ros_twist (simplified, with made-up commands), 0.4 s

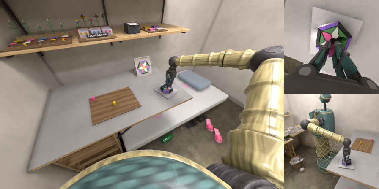R 809 -404 78, 0 -1 -100, 87 49 0, 18. Base. Head -10 44. Camera 131 -16 653, 71 -13 -70, -18 -98 0

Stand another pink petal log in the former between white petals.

twist: {linear: {x: -0.001, y: -0.001, z: -0.026}, angular: {x: 0.00, y: 0.00, z: -0.02}}
gripper: {position: 0.013}
cmd_vel: {linear: {x: 0.000, y: 0.000}, angular: {z: 0.000}}
head: {pan: 0.00, tilt: 0.00}
